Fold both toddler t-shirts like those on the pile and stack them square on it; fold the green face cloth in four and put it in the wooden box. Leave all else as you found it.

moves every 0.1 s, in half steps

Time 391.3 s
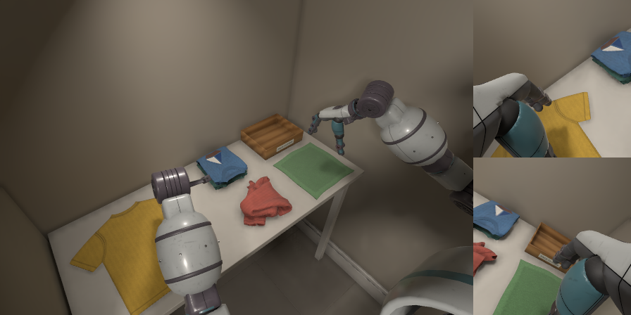C543 R577669456500600500446500584119t521486652i530630654m506630655e681675395 L446691401500600501554501416119t521513652i530370654m506370654e495686283

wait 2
L503500500 B501501500
L507500501
L509500502 B502503501
L512502502 B503504502
L514500501 B505505502
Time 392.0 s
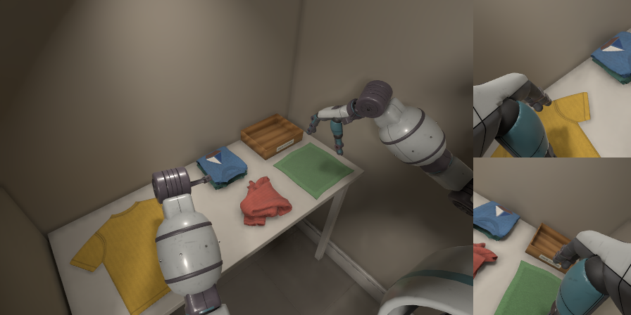C543 R576669457500600500446500584119t521486652i530630654m506630655e680675396 L446691401500600501554501416119t521513652i530370654m506370654e494687283

L517502501500502500500 B505505502
L519500502 B506506502
L523500503 B506507502
L524500502 B507508502
L527502502 B508508503
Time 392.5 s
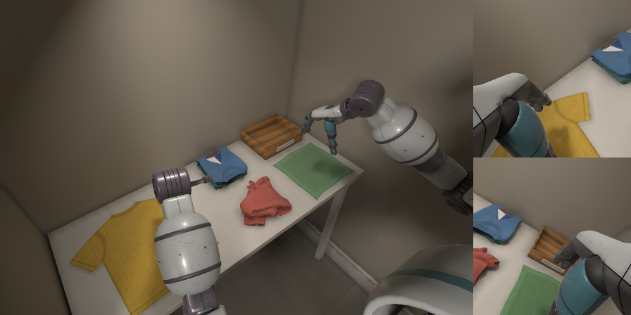C543 R571669457500600500445500584119t521486652i530630654m506630655e675675397 L446691401500600501554501416119t521513652i530370654m506370654e492688282

L529500503500502500500 B509509504
L530500504 B509510504
L533502504 B509510503
L536502501498502499500 B510511503
L539500504 B511511504
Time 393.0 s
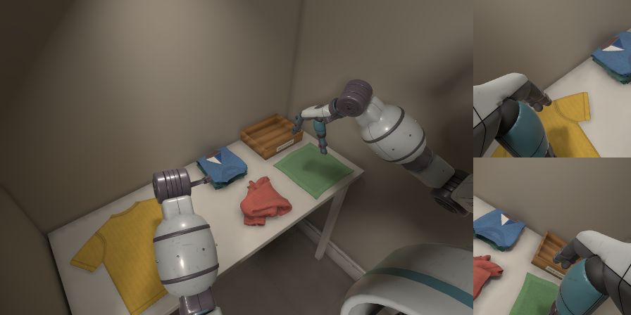C543 R561669458500600500444500583119t521486652i530630654m506630655e667675399 L446691401500600501554501416119t521513652i530370654m506370654e489690282

L539500504500502500500 B511512504
L540502505 B511512504
L541500504500502500500 B512513504
L541498504 B512513505
L543500503 B512513505
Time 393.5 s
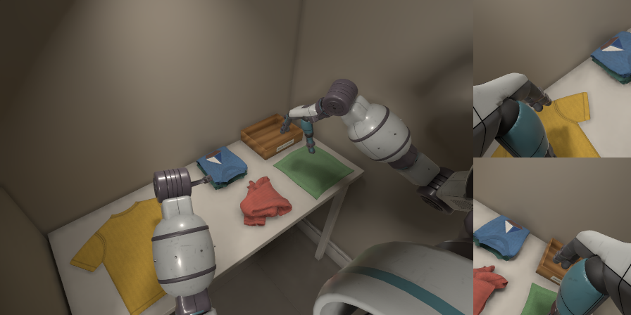C543 R552669458500600500443500582119t521486652i530630654m506630655e657675401 L446691401499600501554501416119t521513652i530370654m506370654e484692282

L544502504500502500500 B512513505
L544500504500504500500 B513514505
L544500504 B513514505
L543500503 B513514504
L543502503 B512513504
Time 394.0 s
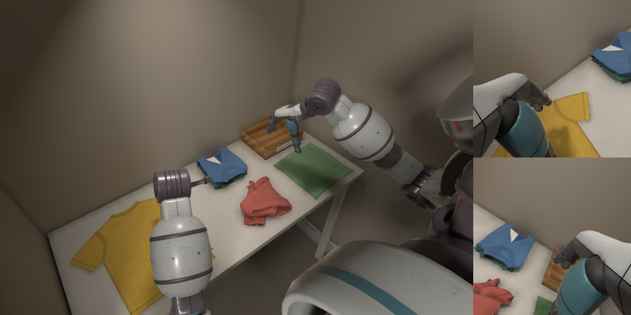C543 R538669459500600500441500581119t521486652i530630654m506630655e645675404 L446691401499600501554501416119t521513652i530370654m506370654e480694282

L544500505499502499500 B512513505
L545502503 B512513505
L543498504500502500500 B512513505
L540500504500502500500 B512513504
L540500504 B512513504
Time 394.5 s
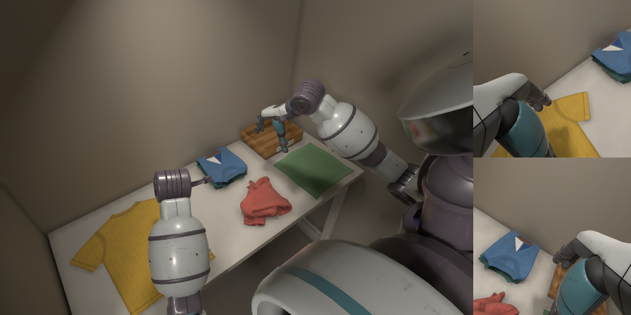C543 R527669460500600500440500580119t521486652i530630654m506630655e635675406 L446691401499600501554501416119t521513652i530370654m506370654e475696282

L540500504500502500500 B511512504
L538500503500502500500 B511512504
L537500502500502500500 B510511504
L535500503 B510511504
L533500503500502500500 B509510504
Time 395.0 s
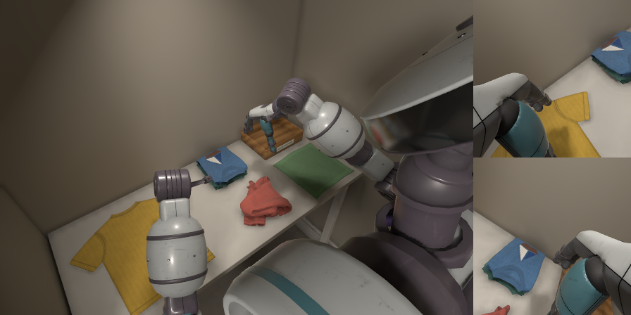C543 R516669460500600500439500579119t521486652i530630654m506630655e625675408 L446691401499600501554501416119t521513652i530370654m506370654e472698283

L530500504 B509509503
L527500504 B508508503
L525500502 B507508502
L524500501500502500500 B506507502
L520500500 B506506502
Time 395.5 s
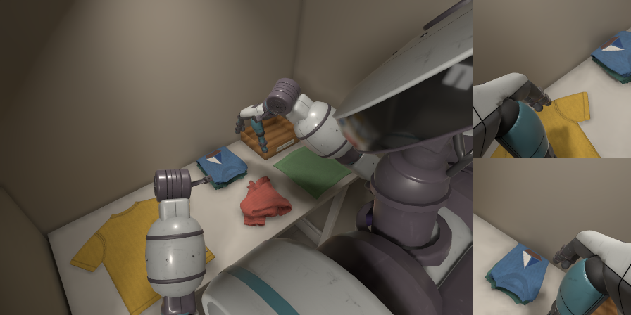C543 R509669460500600500438500579119t521486652i530630654m506630655e618675409 L446691401499600501554501416119t521513652i530370654m506370654e469699283

L518500501 B505505502
L514500503 B504505502
L511500503 B503504501
L510500501 B503503501
L508500500
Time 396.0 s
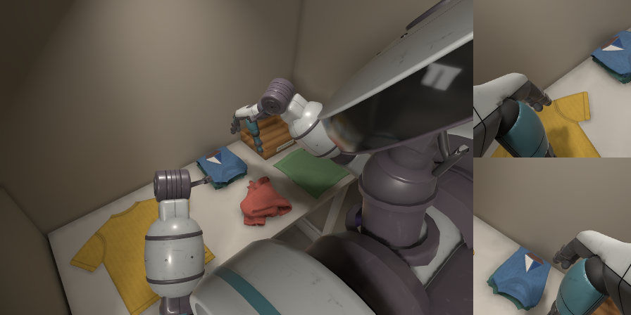C543 R505669460500600500438500578119t521486652i530630654m506630655e615675409 L446691401499600501554501416119t521513652i530370654m506370654e468699283

B501501501
hold
hold
hold
Lm500501500
Li497500500m500518500
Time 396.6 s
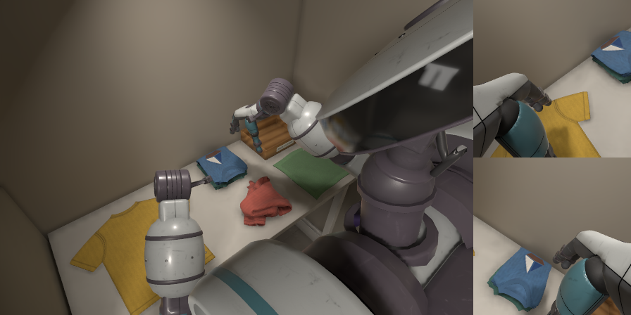C543 R505669460500600500438500578119t521486652i530630654m506630655e614675409 L446691401499600501554501416119t521514652i530370654m506370654e468699283

Li494500500m500549485
Li493500499m502567457
Li495500499m503553443
Lm503525456
Lm501507479
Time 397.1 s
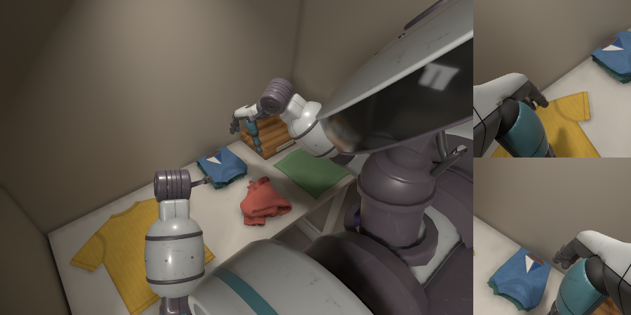C543 R505669460500600500438500578119t521486652i530630654m506630655e614675409 L446691401499600501554501416085t521514652i522371653m509445597e468699283

Lm500502493
hold
R494502497500498500500t500502501i500498501m500498500 L501500499t500498501i499510502m500500499
R480508492500490500500t500505501i500494501m500494500 L504500496t500494501i499513502e490498493
R465516485500484500500t500509501i500491501m500491500 L508502491500498500500t500491501i500514501e482496487
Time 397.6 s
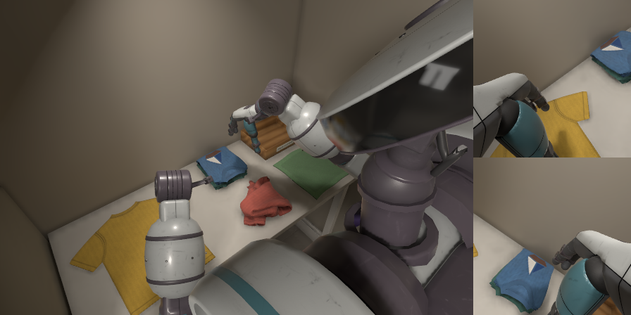C543 R503670459500600500436500577118t521489653i530627654m506628654e614676409 L447691401499600501554501416079t522512652i521379654m508446593e467699283

R459520482500480500500t500510501i500490500m500489500 L510502490t500489501i500512500e476494485
R457520480500480500500t500511500i500491500m500489500 L510502490500498500500t500489501i500511500e482494485
R459520482500480500500t500510500i500491500m500489500 L511502491500498500500i500511500e491498489
R459522482500480500500t500511500i500490500m500489500 L513504490t500496498i500511500e503502492
R460524483500480500500t500511500i500489500m500489500 L514506489499498499500t500494499i500511500e508504491
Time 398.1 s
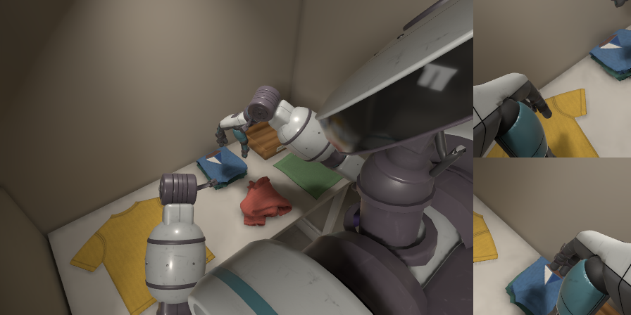C543 R492676454501600500422501563081t522507653i530609655m506609654e609677410 L450692398499600501556501417054t522497653i522400654m508446593e464699279

R460522483500480503500t500511500i500489500m500489500 L513504490t500491499i500510500
R460524483499482501500t500510500i500489500m500489500 L513506490500496500500t500490500i501511500
R460528480500482500500t500509500i500489500m500489500 L514508489t500489500i501506500
R459524482500480500500t500509500i500489500m500489500 L514506489500498500500t500489500i501504500
R460524483500480503500t500509500i500495500m500495500 L513506490499498499500t500489500i500504500
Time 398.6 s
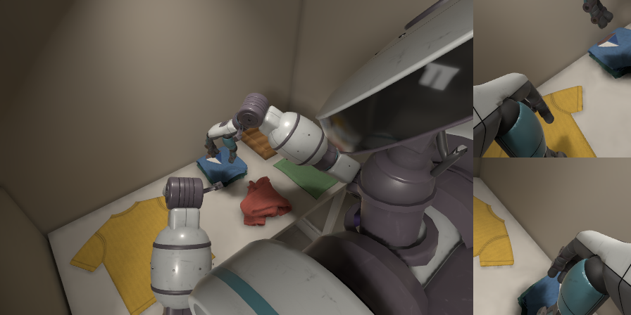C543 R481682449501600500413501549049t522522653i530591655m506592655e604677410 L453693395499600501557501418033t522481653i523411654m509446593e467700277

R462526485499480501500t500507500i500495500m500495500 L514510489t500489500
R462528485500480500500t500502499i500495499 L514510489500498500500t500501500i499500500
R459526485500480500500t500499500i500499500m500499500 L514508489500498500500t500495499i501507499m500500498
R460528483501480501500t500501500i500499500m500499500 L513508487t500499500i500501500m500499500
R462528485499480501500t500506499i500497499m500498499 L514508489500498500500t500496500m500500501
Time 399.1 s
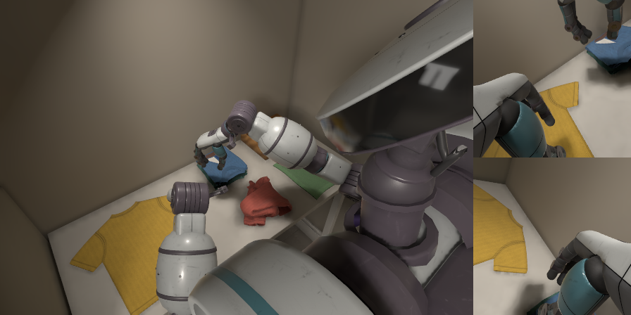C543 R471689445500600500405500532042t522526653i530588655m506589655e598678410 L456695392500600500559500419023t522474653i523416654m509445592e470701274

R463528486499482501500t499500500i501500500m500499500 L514510489500496500500t500497501m500500501
R463528486500482500500t499500500i500501500 L515512487t500497500i500503500
R462532485501482501500t500499501 L515514487t500489498i501512498m500500497
R462532485500482500500 L515518487500498500500t500498500i500499500m499500500
R462532485499482501500 L515520487m500500501
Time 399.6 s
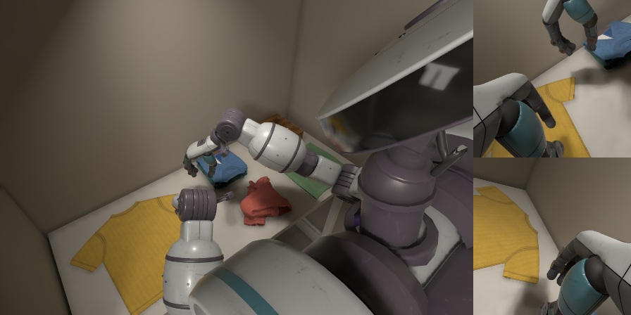C543 R462696442501600500401501517040t521528653i530588654m506588654e592678410 L460699389500600500561500421014t522467652i523419654m508446592e473702269

R462532487499482501500 L517524486500498500500e535510481
R465534487500480500500 L517526486e538510479
R465536487500480500500 L518530487500498500500e532508476
R465534487501482501500 L518528487500498500500e518504473
R463538486501482501500 L517534486500498500500
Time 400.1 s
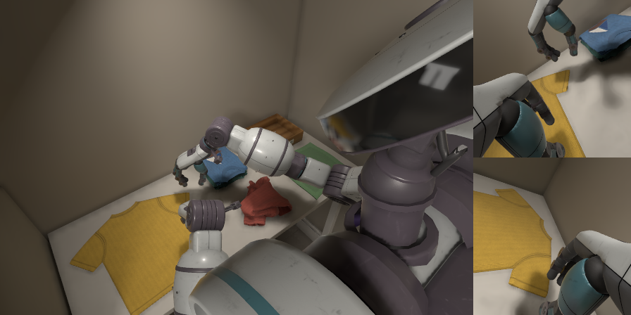C543 R454704439501600500400501502040t521528654i530588654m506588654e584678410 L464705386500600500562500422019t522470653i523414654m509446593e480704264

R463538486500482500500 L515536484500498500500
R463538486499482501500 L518536484500498500500
R465540487499482501500 L518536484500498500500
R466540489500482500500 L520540486500498500500
R469534489501484501500 L515534487500498500500
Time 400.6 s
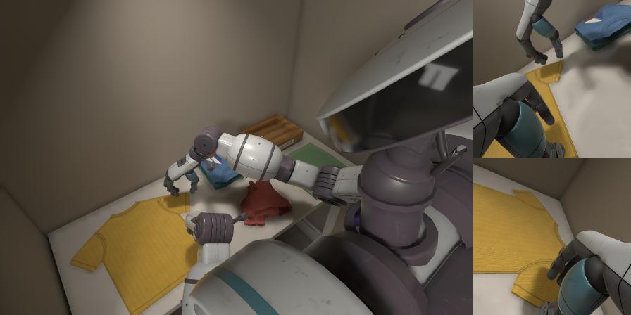C543 R443715435501600500401501484040t521528654i530588654m506588654e576678409 L469715382500600500564500423019t522470653i523414654m509446593e485705256

R482522493501490501500 L510522490
hold
hold
hold
R499508501 L501508501
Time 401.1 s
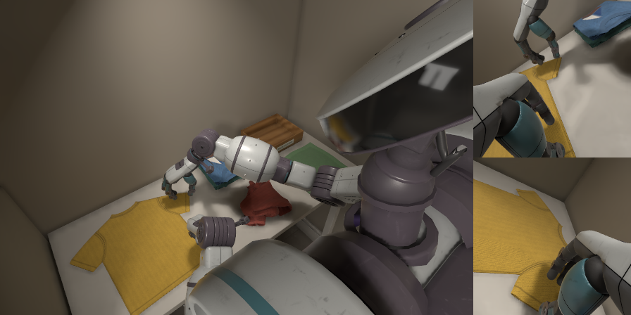C543 R442717435500600500402500481040t521528654i530588654m506588654e573678408 L470717381500600500564500423019t522470653i523414654m509446593e487705254

R496514501 L503514500
R494520500 L506518500
R494518500 L504518501
R494516503 L504518501
R497516503 L504516501
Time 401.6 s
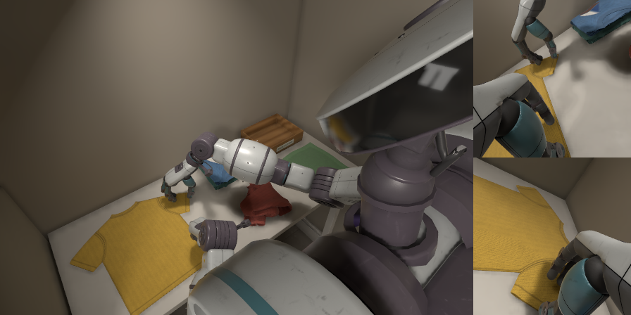C543 R441721435500600500402500481040t521528654i530588654m506588654e572679408 L471721382500600500564500423019t522470653i523414654m509446593e488705252

R499512501 L503510500
hold
hold
hold
R500504500 L500504500
R500506500 L500508500
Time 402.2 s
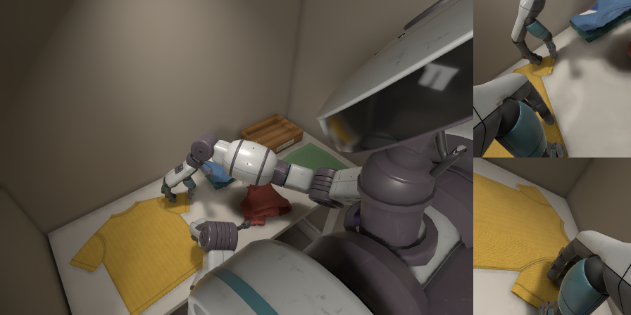C543 R441722435500600500402500481040t521528654i530588654m506588654e572679407 L471722382500600500564500423019t522470653i523414654m509446593e488705252

R500506500
hold
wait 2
R500504500 L500504500
R500506500 L500506500
hold
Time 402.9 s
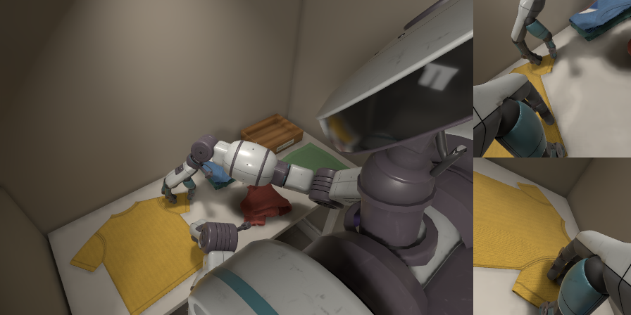C543 R441724435500600500402500481040t521528654i530588654m506588654e572679407 L471724382500600500564500423019t522470653i523414654m509446593e488705251

hold
Lt500501500
hold
hold
R500504500 L500504500
R500506500 L500506500
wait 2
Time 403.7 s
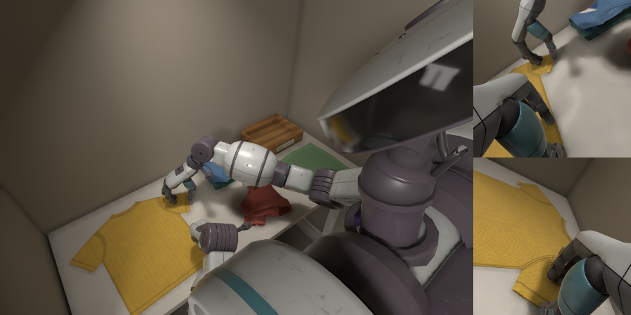C543 R441724435500600500402500481040t521528654i530588654m506588654e572679407 L471724382500600500564500423020t522470653i523414654m509446593e489705251

Rt500503500i500499500m500498500 Lt500499500
Rt500506500i500496500m500495500 Lt500495500i500503500
Rt500506500 L500502500
Rt500506500i500496500m500495500 Li500504500
Rt500505500i500496500m500495500 Lt500496500i500504500
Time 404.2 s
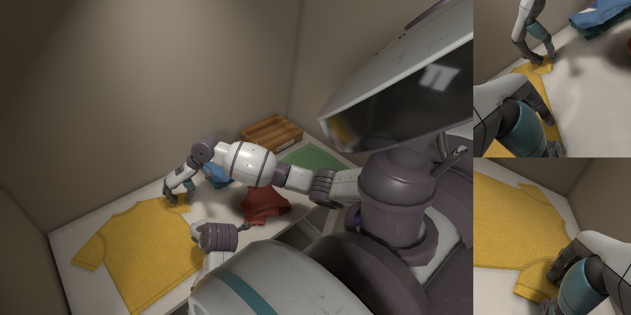C543 R440724435500600500402500481028t521535654i530584654m506582654e572680407 L471724382500600500564500423014t521466653i523417655m509446593e489705251

Rt500505500i500496500m500495500 Lt500496500
Rt500505500i500496500m500495500 Li501504500
Rt500505500i500496500m500495500 Lt500496500i501504500
Rt500505500i500496500m500495500 Lt500496500i500504500
Rt500505500i500496500m500495500 Lt500496500i500504500
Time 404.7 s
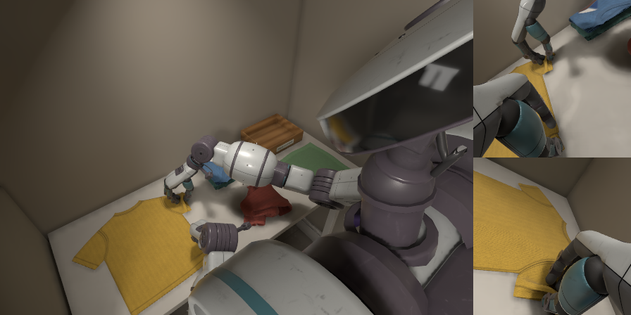C543 R441724435500600500402500481014t522542654i530578654m506575654e572680407 L471724382500600500564500423006t521461653i523422655m509446593e489705251

Rt500505500i500496500m500495500 Lt500496500i500504500
Rt500505499i500496500m500495500 L500504500t500496500i501505500
Rt500506499i500496500m500495500 Lt500496500i501505500
Ri500495500m500495500 Lt500496500i501505500
Ri500495500m500495500 Lt500495500i501506500
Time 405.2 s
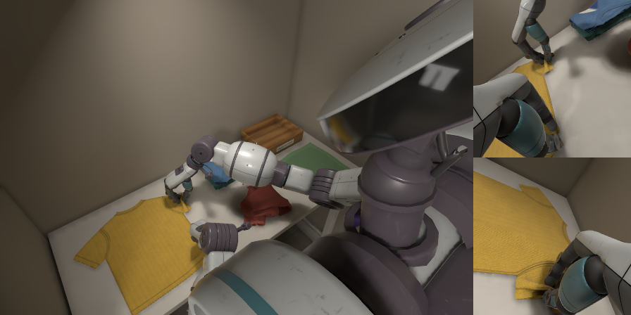C543 R440724435500600500402500481002t522548653i530572655m506568655e572679407 L471724382500600500564500423000t521455653i524427655m509446593e489705251

Rt500504500i500494500m500495500 Lt500495500i501506500
Ri500494500m500494500 Lt500495500i501507500
Rt500505500i500493500m500494500 Lt500495500i501508499
Rt500502499i500492499m500495499 Lt500495500i501509498
Rt500505499i500494499m500497499 Lt500493500i500505499
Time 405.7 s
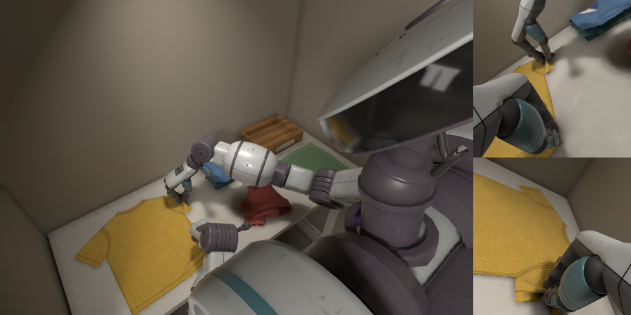C543 R440724435500600500402500481000t521546654i530567656m506563656e572679407 L471724382500600500564500423000t521451654i525431656m509446593e489705251

Rt501515495i500490496m500494497 Lt500492497i501510497m500500499
Rt502525492i499485494m501492496 Lt501483494i503520493m500500496
Rt503531488i499480491m501490494 Lt503473489i505530488
Lt503469488i505530487m500500496
Lm500500496
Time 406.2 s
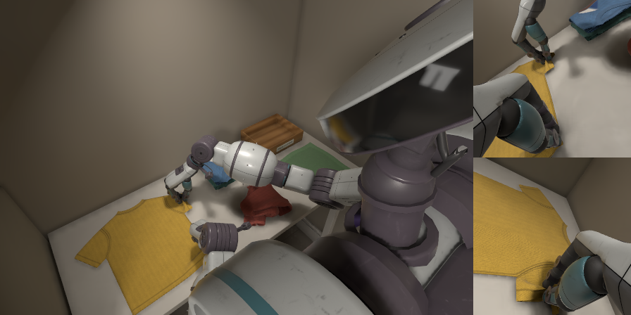C543 R441724435500600500402500481000t522549654i531567656m506561654e572679407 L471724382500600500564500423000t522452655i526433656m509445588e489705251

Ri498480491 Lm500500496
Li504530487m500500496
Rm501492496 L500504500m500500496
R497494497 L499498499503500497500m500500496
R493482496499498499500i497480492 L494492497506500494500m500500496
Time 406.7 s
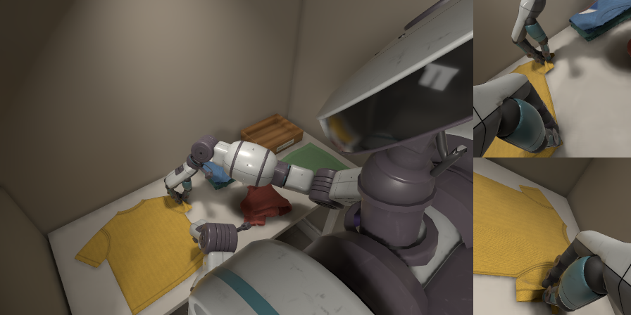C543 R441724435500600500402500481000t523549654i532567656m506561654e572679407 L471724382501600500564500423000t521451654i525433656m509445582e489705251

R491472494 L491484494507500493500m500500497e489496486
R491468494500498500500 L490480493507500493500m500499497
R493472493500498500500 L493482493506500491500
R491472494500496500500 L494484494506500491500
R491472494 L493482496506500491500
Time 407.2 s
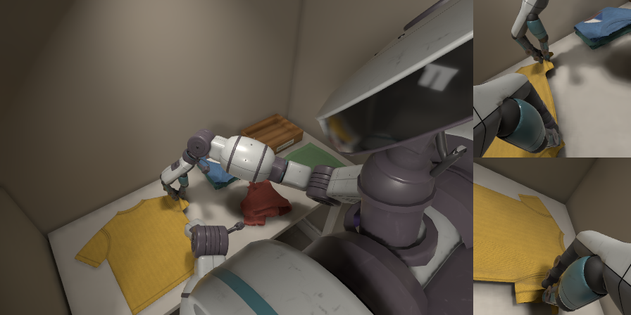C543 R438716433500600500402500479000t523549654i533567656m506561654e570678409 L470719380507600506564500423000t521451654i525433656m509444578e487704248

R494474494 L493484493507500493500
R496482496500498500500 L496490496
hold
hold
hold
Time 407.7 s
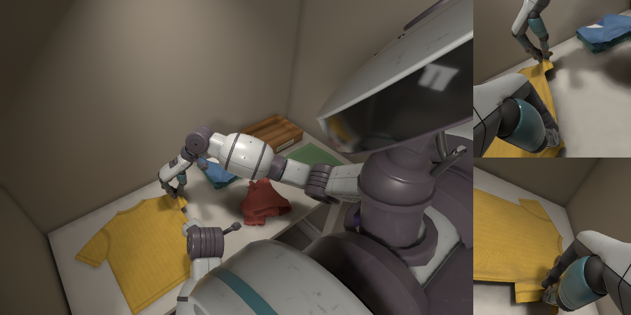C543 R438713433500600500403500478000t523549654i533567656m506561654e569676409 L469717380510599509564501423000t521451654i525433656m509444578e486704246

hold
hold
R497498497 L499500499500500497500
R490486490501494496500 L491492494504500493500
R480472483504488493500 L484486490508502489500
R472464478506484491500 L480482486511502486500
